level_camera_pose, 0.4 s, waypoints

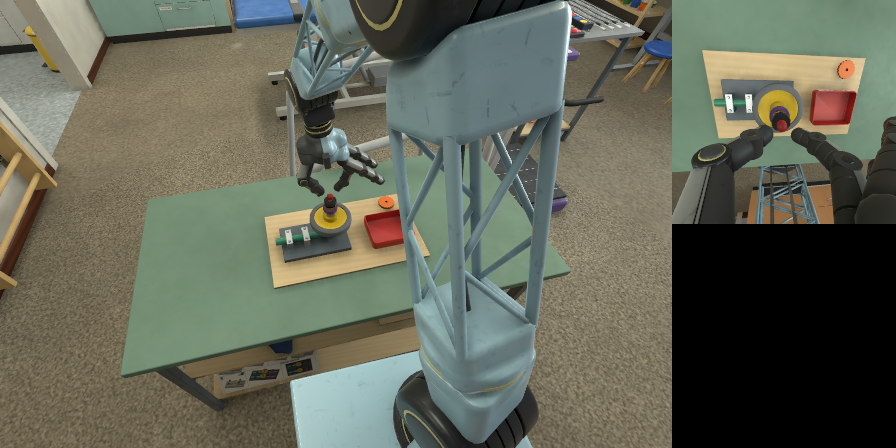R -16 598 602, 11 99 3, 97 -11 21, 23, tips 0 -27 176, 30 124 157, 0 20 177, -30 124 157. Base. Head -13 51. Camera 1627, 0 78 63, 100 0 0
R496650401511599503597489521023t500500500i500500500m500500500r500500500 B500500500 E500500

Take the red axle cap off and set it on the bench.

R496652400511599503597489521024t500502500i500500501m500502501r500500501
